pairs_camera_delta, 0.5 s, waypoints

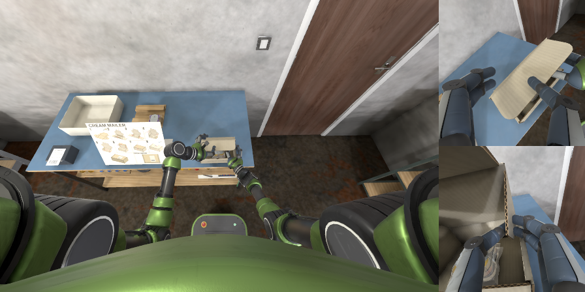R 88 4 1007, -4 -82 57, 100 1 9, 0, tips 0 -7 144, 12 7 144, -12 7 146. L -54 -18 878, 40 -41 82, 65 76 6, 54, tips 0 36 145, 12 -35 146, -12 -35 147. Base. Head 0 62. Camera 1807, 0 -47 -88

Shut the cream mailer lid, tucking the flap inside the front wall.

R: position x=+0 y=+0 z=+0 rotation rx=+0.0 ry=-0.1 rz=+0.0 thumb thumb_x=+0 thumb_y=+21 thumb_z=-12 index index_x=+0 index_y=-12 index_z=-6 middle middle_x=+0 middle_y=-17 middle_z=-8 | L: position x=+7 y=+10 z=+48 rotation rx=+11.8 ry=+4.3 rz=+15.3 grip=+1 thumb thumb_x=+0 thumb_y=+0 thumb_z=+0 index index_x=+0 index_y=-1 index_z=+0 middle middle_x=+0 middle_y=+0 middle_z=+0 | base forward=+0 left=+0 turn_left=+0.0
